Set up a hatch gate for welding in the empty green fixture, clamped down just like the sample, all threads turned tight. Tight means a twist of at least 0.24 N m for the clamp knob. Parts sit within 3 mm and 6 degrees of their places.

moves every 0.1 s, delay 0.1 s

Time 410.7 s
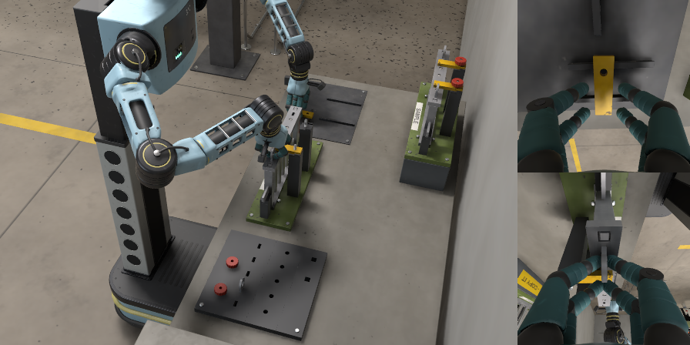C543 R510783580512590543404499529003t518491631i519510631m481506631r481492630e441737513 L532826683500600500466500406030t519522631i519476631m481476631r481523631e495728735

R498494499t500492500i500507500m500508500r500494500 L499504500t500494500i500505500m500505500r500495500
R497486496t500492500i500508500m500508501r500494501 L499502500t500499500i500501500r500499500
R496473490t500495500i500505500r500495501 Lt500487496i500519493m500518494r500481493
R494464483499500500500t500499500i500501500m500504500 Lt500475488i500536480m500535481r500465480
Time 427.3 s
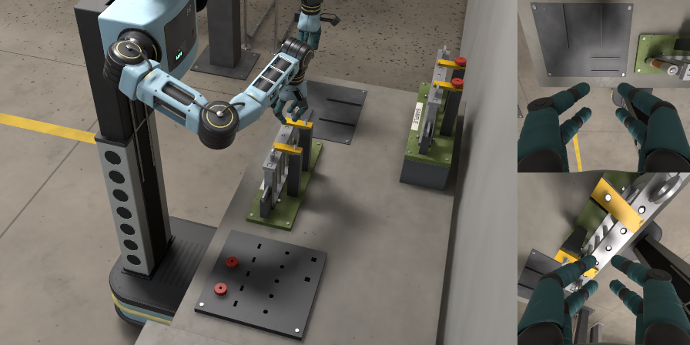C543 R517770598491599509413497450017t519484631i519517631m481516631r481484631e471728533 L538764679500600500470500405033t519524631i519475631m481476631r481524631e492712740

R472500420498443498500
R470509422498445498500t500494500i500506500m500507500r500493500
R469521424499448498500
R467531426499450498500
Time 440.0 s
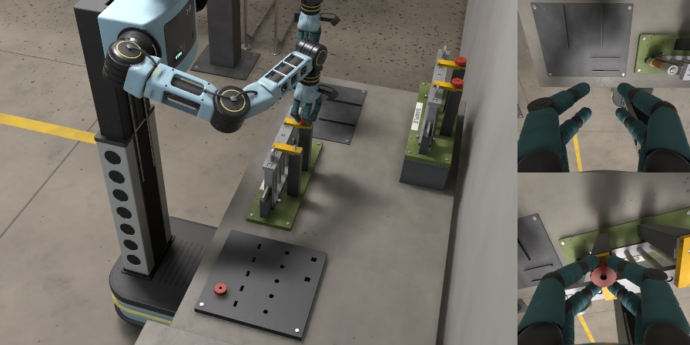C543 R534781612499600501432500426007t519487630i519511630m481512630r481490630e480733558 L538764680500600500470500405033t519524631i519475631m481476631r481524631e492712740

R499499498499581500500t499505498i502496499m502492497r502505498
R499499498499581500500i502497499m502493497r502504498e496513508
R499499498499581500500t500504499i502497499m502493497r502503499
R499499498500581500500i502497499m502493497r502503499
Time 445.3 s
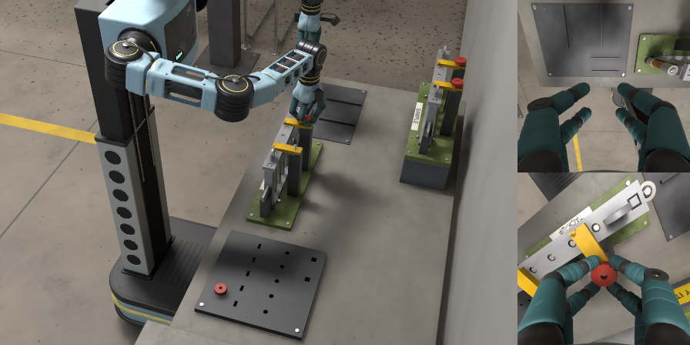C543 R534781612500600500575500566010t519488630i519514631m481511629r481488630e483721555 L538764679500600500470500405033t519524631i519475631m481476631r481524631e492712740

R499499499500537499500t500502499
R499499499500560499500i500494498m500499500r500502499e499507502
R499499499500574500500i500495498
R499499499501580500500t499503499i500494498m500498499r500503499
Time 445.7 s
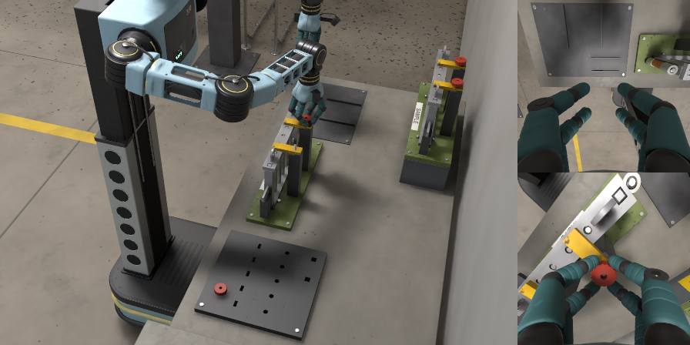C543 R534781612500600500595500531010t519487631i519514631m481512630r481487630e482722555 L538764679500600500470500405033t519524631i519475631m481476631r481524631e492712740

R499499499500582500500t499505498i500492497m500496498r500505498
R499499499500583499500i500492497m500495498r500507498
R499499499500583499500t500506498r500507497
R499499499500583499500r500507497
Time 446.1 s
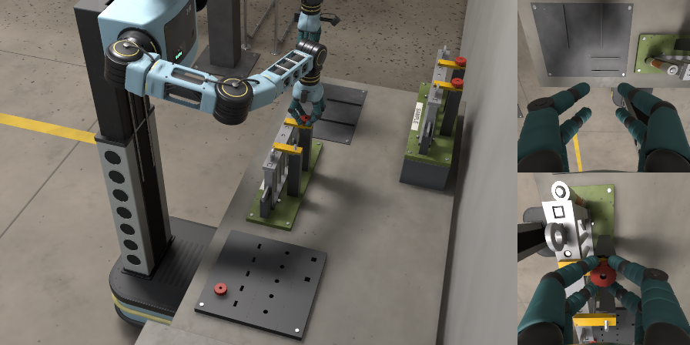C543 R534781612500600500584500447009t519487630i519513631m481511629r481487630e482724555 L538764679500600500470500405033t519524631i519475631m481476631r481524631e492712740

R499499499500583499500
R499499499500583500500e498510503
R499499499500583500500
R499499499500583500500
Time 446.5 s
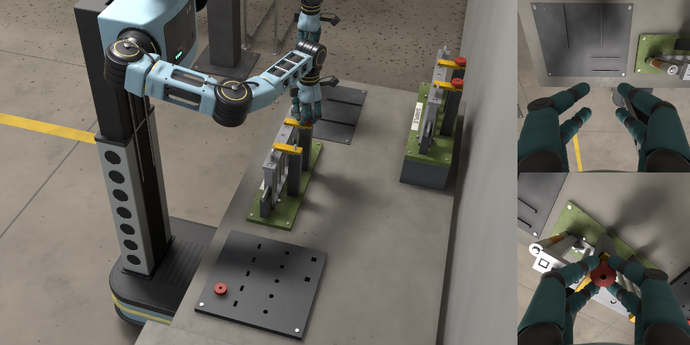C543 R534781612500600500511500401009t519488630i519513631m481511629r481488630e482727556 L538764679500600500470500405033t519524631i519475631m481476631r481524631e492712740

R499499499500583499500
R499499499500583499500t500504499i500493497m500497499r500505498
R500499498500583500500
R499499498500583500500e498511506
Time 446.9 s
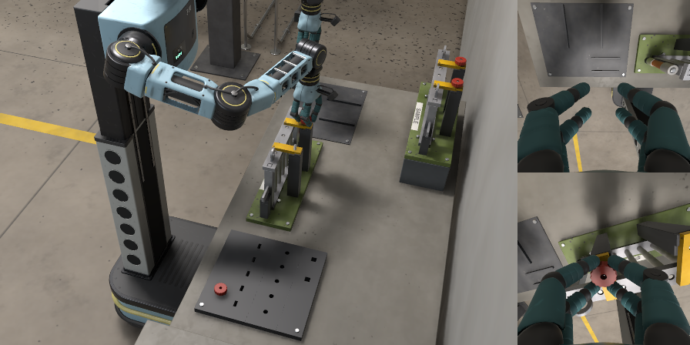C543 R534781612500600500429500429009t519488630i519513631m481512630r481488630e481730556 L538764680500600500470500405033t519524631i519475631m481476631r481524631e492712740

R499499498500583500500t500503499i500494498m500497499r500504499
R499499498499583500500t500502499i500495498m500498499r500503499
R499499498499583500500i500496498
R499499498500583500500t500501499m500499499r500502499
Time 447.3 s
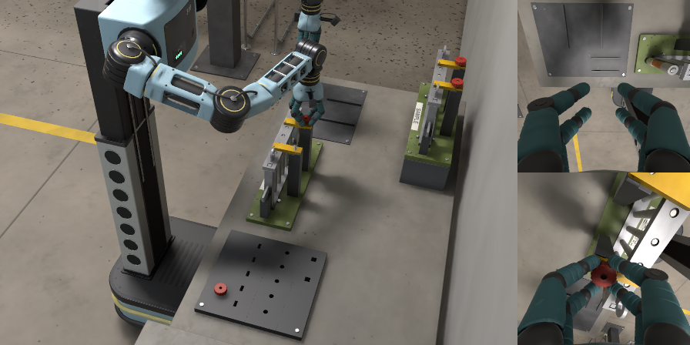C543 R534781612500600500401500511009t519488630i519513631m481512630r481488630e480733558 L538764680500600500470500405033t519524631i519475631m481476631r481524631e492712740

R499499498500583500500
R498499499500583500500t500502499i500493497m500496498r500503499e496514509
R498499499500583500500t500504499i500490496m500491497r500506498
R498499499500583500500t499506498i500487495m500488496r500509497
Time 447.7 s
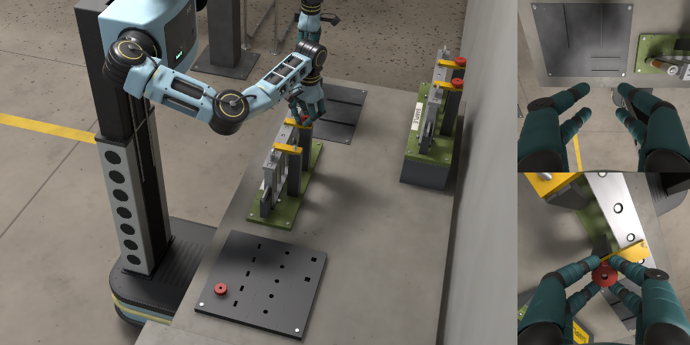C543 R534781612500600500447500585009t519488630i519513631m481514630r481488630e479737560 L538764679500600500470500405033t519524631i519475631m481476631r481524631e492712740

R499499499500583500500
R499499499500569500500i500489496m500490496r500508497
R499499499500545500500t500504498i500491496m500492496r500506497
R499499499500523500500t500503499i500493497m500494497r500505498
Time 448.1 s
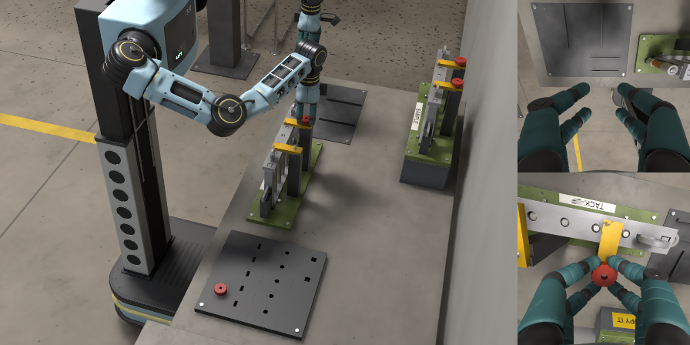C543 R534781612500600500527500596007t519489630i519512631m481512630r481489630e477741562 L538764679500600500470500405033t519524631i519475631m481476631r481524631e492712740

Rt500502499i500494497m500495498r500504498
hold
hold
Rt500504499i500492497m500493498r500505498
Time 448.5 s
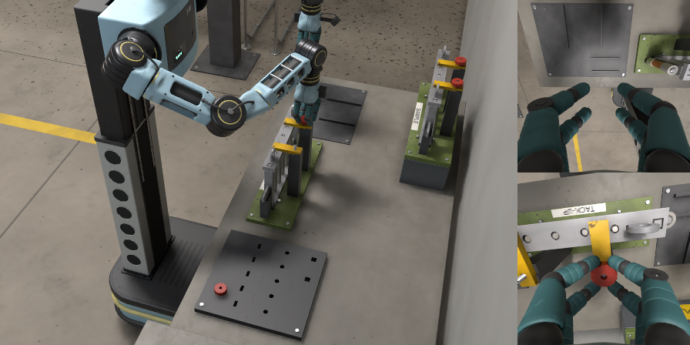C543 R534781612500600500540500592008t519488630i519513630m481512629r481488630e477741562 L538764679500600500470500405033t519524631i519475631m481476631r481524631e492712740

R499499499500497500500t500502500i500496499m500497499r500503499
R499499499500494500500t499500500i500500501m500501500r500500501
R499499499500479500500t500498500i500502500m500502500r500498500
R499499499500458500500t500495500i500504500m500504500r500496500
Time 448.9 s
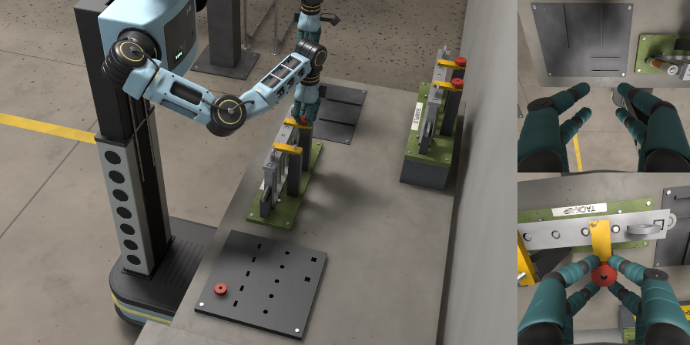C543 R534781612500600500533500594010t519488630i519514631m481513630r481487631e477741562 L538764679500600500470500405033t519524631i519475631m481476631r481524631e492712740

R499500499500438500500t500491500i500507499m500508500r500493499
R499499499500426500500t500491500i500507499m500509501r500492500
R498500499500421500500t500494500i500507499m500505501e504489494
R498499499500419500500t500498501i500503500
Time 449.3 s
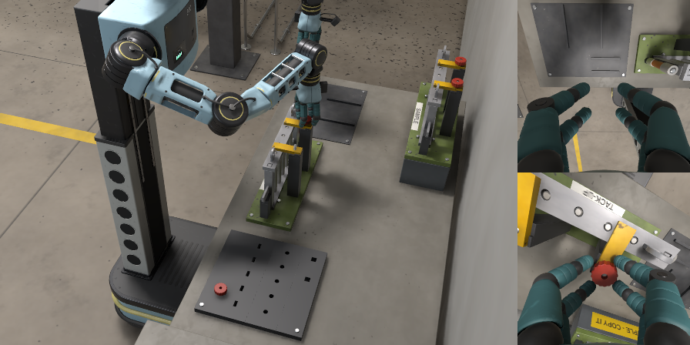C543 R534781612500600500463500593027t519478630i519522630m481521630r481479630e479737560 L538764679500600500470500405033t519524631i519475631m481476631r481524631e492712740

R498499499500418500500i500500501m500501501r500499501
R498499499500418500500
R498499499500418500500
R499499499500418500500
